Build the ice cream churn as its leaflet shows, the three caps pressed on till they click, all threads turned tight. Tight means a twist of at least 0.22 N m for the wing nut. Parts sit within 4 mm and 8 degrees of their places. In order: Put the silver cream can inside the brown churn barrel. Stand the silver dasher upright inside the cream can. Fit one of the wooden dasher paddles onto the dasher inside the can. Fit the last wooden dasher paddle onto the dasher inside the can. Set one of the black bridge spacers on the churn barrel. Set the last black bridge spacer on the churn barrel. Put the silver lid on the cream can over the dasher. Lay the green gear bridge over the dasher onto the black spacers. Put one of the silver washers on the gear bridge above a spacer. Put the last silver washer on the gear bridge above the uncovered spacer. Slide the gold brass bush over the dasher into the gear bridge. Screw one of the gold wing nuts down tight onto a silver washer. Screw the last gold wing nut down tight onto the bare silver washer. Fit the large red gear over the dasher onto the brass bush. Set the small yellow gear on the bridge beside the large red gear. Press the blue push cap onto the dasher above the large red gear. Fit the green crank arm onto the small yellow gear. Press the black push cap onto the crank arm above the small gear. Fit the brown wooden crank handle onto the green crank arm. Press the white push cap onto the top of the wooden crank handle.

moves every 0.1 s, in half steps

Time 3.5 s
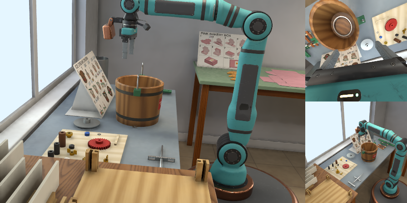C518 R478576642500600500482500402110

R503498500
B502495500
B507484500
B513469500
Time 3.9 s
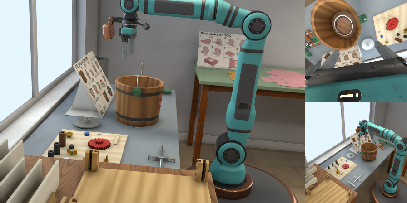C518 R477576646500600500482500402110

B517458500
B519452500
B519452500
B517459500
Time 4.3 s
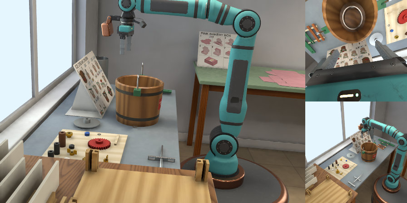C518 R473576666500600500482500402110

B512471500
B506486500
hold
hold
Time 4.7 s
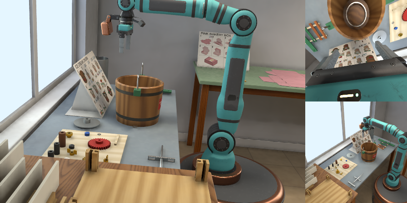C518 R471576674500600500482500402110

hold
hold
hold
hold
R496500515500504500460
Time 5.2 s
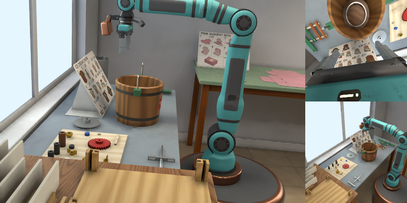C518 R471576674500600500482500402110

R489504534500512500460
R478510566500524500460
R471516593500536500460
R463520617500552500465
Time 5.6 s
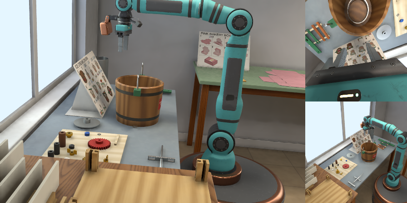C518 R468577684500600500470500405049

R457524632500564500500
R455526638502574501500
R454528640503582500500
R454528636503586500500
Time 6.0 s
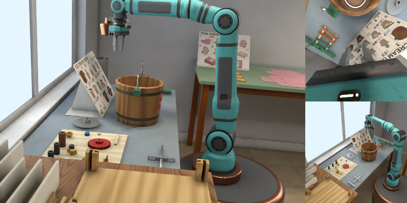C518 R459582708500600499432499427035

R455528631503586500500
R458528628502586501500
R458528628502588501500
R458530628502588501500
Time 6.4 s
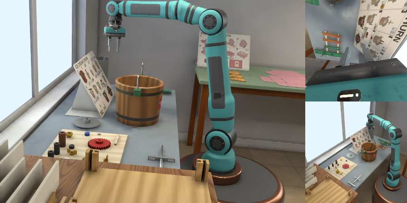C518 R451588731500600499404500472035

R456534629503588500500
R456538629503586500500
R455540631500582500500
R455544631500576500500
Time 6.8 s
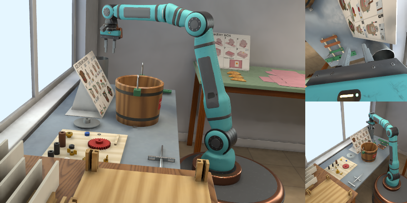C518 R443595755500600500403500525035

R458548628502570501500
R464552610503558500500
R471552586502544501500
R481546556502528501500
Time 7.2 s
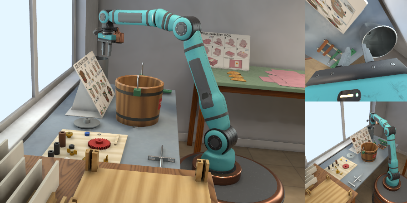C518 R436603774500600500418500557035

R491538528502516501500
R498522509
hold
hold
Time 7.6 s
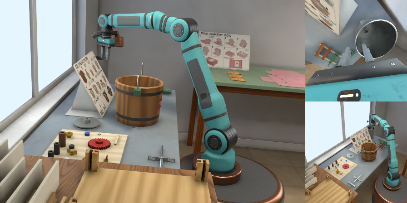C518 R434610780500600500424500565035

hold
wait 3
R501494496
hold
R502494497
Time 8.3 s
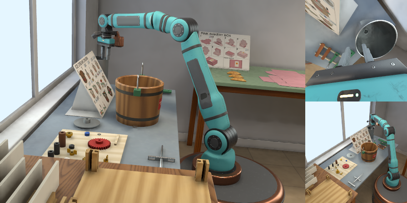C518 R434609780500600500424500565035

hold
hold
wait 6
R501508498
R503520500
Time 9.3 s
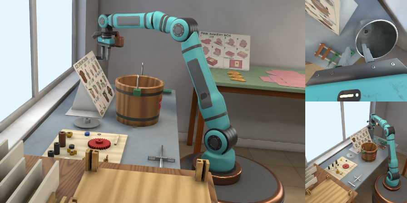C518 R435610780500600500424499565035

R503532500
R503536500
R501532498
R502524497
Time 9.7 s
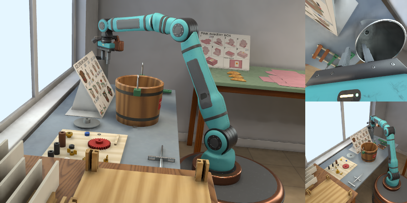C518 R435617780500600500424500565035

R501512498
hold
hold
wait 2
R502496497500500500465
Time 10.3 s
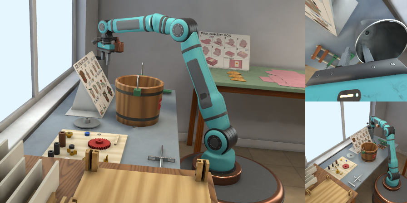C518 R435618780500600500424500565035

hold
hold
hold
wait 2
R501488498
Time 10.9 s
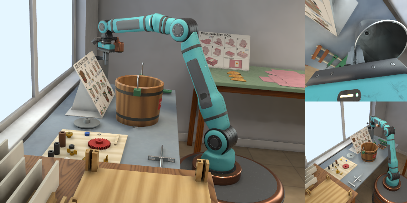C518 R435618780500600500424500565004

R501470498
R501440498500500500500
R504402495
R506372492
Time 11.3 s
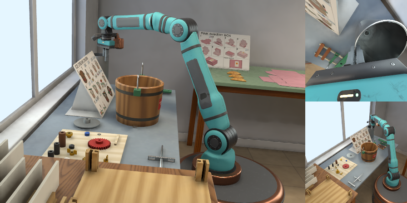C518 R435613780501600499424501565004

R510352487
R516344482
R522342477
R528344469
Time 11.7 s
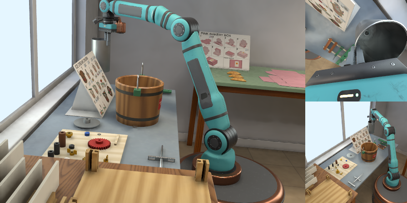C518 R437584777501600499424501565004

R535346459
R542352449
R551358441
R558368431
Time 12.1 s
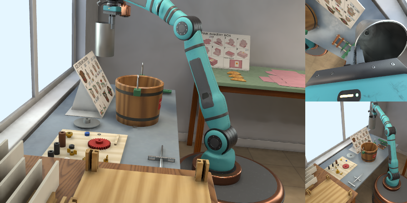C518 R444558769501600499424501565004

R564376420
R571386411
R577398403
R582412396
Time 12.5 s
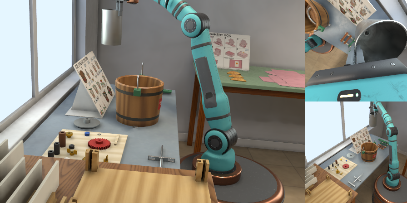C518 R457538754501600499424501565004

R583424387
R586440380
R587452375
R587468373
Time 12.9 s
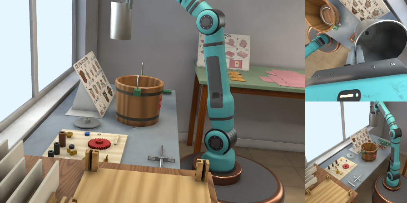C518 R472527734501600499424501565004

R585480369
R582494366
R578506364
R576520364
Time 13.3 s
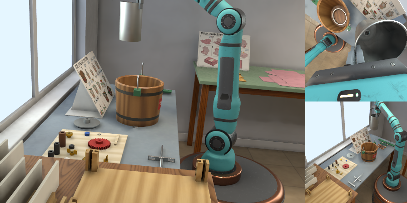C518 R486526710501600500424501565004

R570532365
R564544366
R558556368500500503500
R551568371
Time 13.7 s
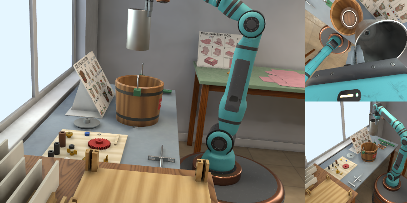C518 R498534686501600500424501565004

R541578374
R531588381
R520598388
R511604404
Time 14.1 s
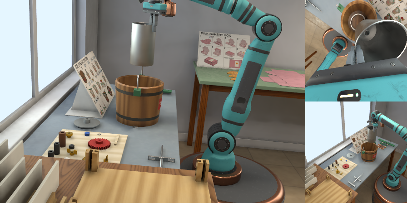C518 R504550665500600500424500565004

R504604424
R500608450
R499614474
R499626492
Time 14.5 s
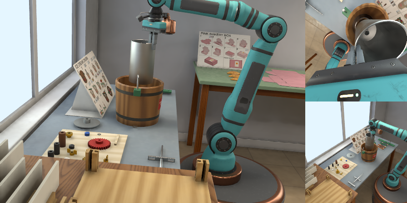C518 R505570654500600499424500565004

R500638500
R502636501
R502622501
R502596501
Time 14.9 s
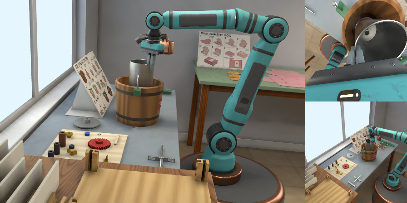C518 R505595654500600499424500565004

R500570503
R502542501
hold
R500502500
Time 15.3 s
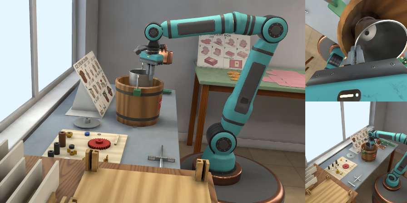C518 R505605654500600499424501565004

hold
hold
R502494501503500502500
hold
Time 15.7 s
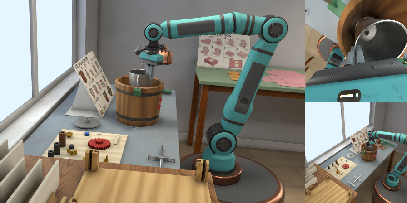C518 R505605654500600500424500565004

hold
R501496498
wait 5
R502496501
R502496504
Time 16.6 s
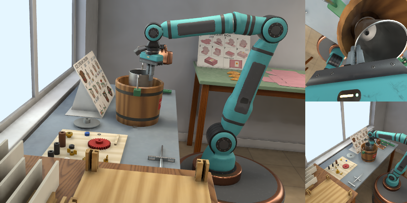C518 R505605654500600500424500565004

hold
hold
hold
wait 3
R500502500498500506500
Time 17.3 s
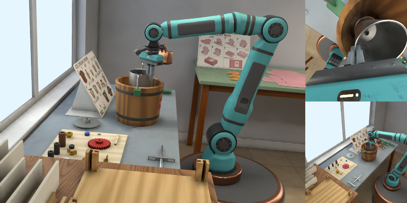C518 R505606654500600500424500565004

R497508500497500508500
R499512502497500508500
R499514502
R502514501
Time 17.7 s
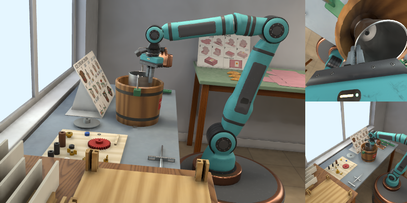C518 R504609654497600498424499565004

R500514500
R502514501
R502514501
R501518498
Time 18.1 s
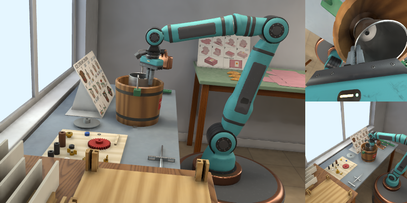C518 R504611655496600499425498566004

R500520497
hold
hold
hold
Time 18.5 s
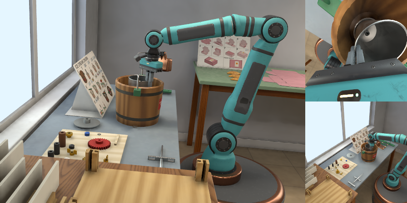C518 R504614654497600499424499565004

hold
hold
R503500500497500500526
hold
hold
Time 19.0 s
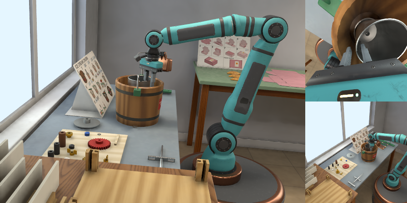C518 R504614654497600498424499565030

R500498500
R500488500
R500472500
R502454497500498500500
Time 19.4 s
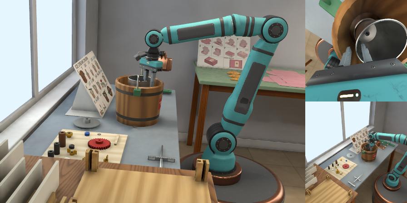C518 R504612654497600497424499565030

R504438491
R510440470500494500500
R518456439500490500500
R526482405501482498500
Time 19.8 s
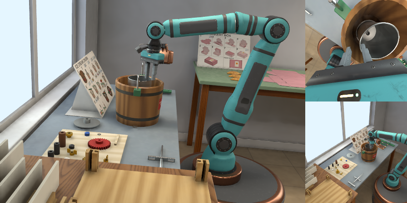C518 R505603651497600497423499564030

R532506377503476500500
R536524360503470500500
R538538354501466498500
R539550357500464497500
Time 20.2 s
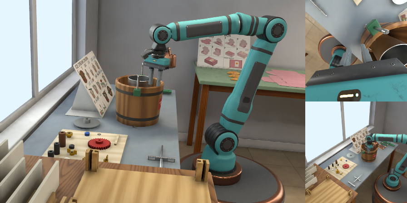C518 R511605627498600500413498549030

R537560359500462497500
R537568363500462497500
R536574365498462499500
R534582373498464499500
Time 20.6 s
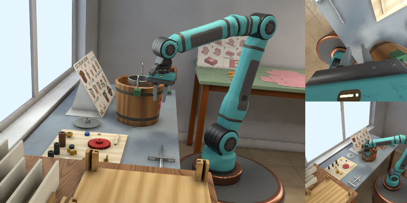C518 R517617602499600500404499528030

R532592379501466498500
R528598399501472498500
R523598422500478497500
R517586450498484499500
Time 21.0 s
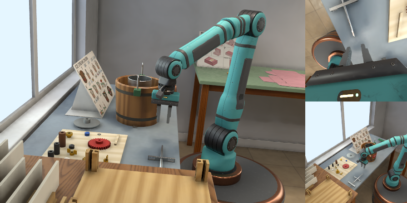C518 R522634583500600501401500510030

R509566474
R504542491
R502520497498498499500
hold
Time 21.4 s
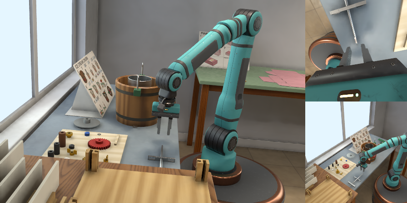C518 R523643580500600501400500506030

hold
hold
hold
R502512501500500500496
R502526501
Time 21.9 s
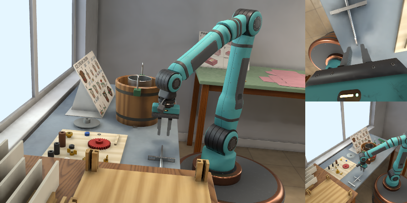C518 R523645580500600500400500505026

R502546501
R502558501499498502500
R503562500
R503560500
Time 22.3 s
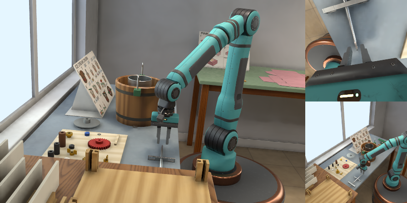C518 R523655580500600500400500505026

R503546500
R502532501
R502514501
R502504501
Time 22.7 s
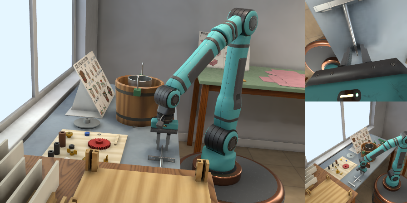C518 R523661580500600500400500505026

hold
hold
R502498501500500500481
hold
hold
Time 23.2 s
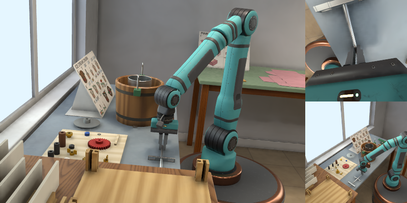C518 R523661580500600500400500505007

hold
R502490501
R501474498
R502448494
R501420488
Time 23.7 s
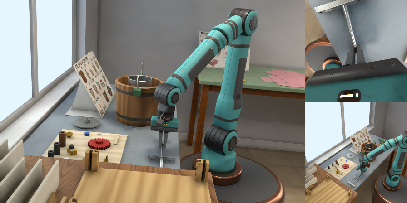C518 R523657579500600500400500505007

R501400481
R500392473
R500390463
R499392454
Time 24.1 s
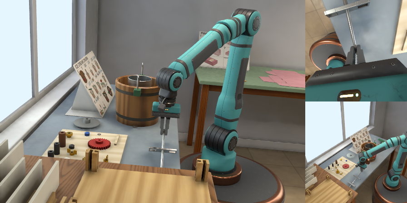C518 R523639575500600500400500505007

R499396444
R499402437
R499408427
R498414422
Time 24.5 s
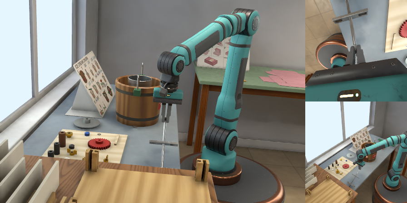C518 R522621564500600501400500505007

R499420414
R497426410
R497434403
R497442400
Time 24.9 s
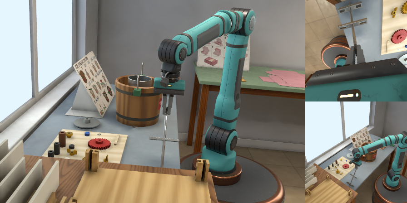C518 R521608548500600501400500505007

R497452396
R498460392
R497472393
R498480399
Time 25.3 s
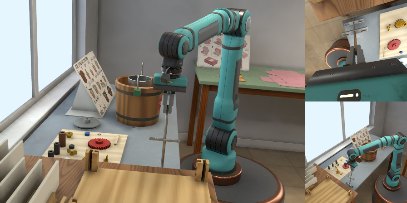C518 R521600528500600501400500505007

R497488413
R500494430
R500498450
R502500464
